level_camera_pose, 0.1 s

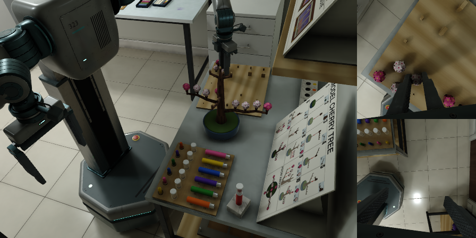R -372 581 465, 0 100 0, -56 0 -83, 128. L 123 834 1126, 0 100 0, 45 0 -89, 25. Camera 868, -8 71 70, 99 11 0
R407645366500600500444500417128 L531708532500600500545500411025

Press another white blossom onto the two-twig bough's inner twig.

L529699529500600500545500410000
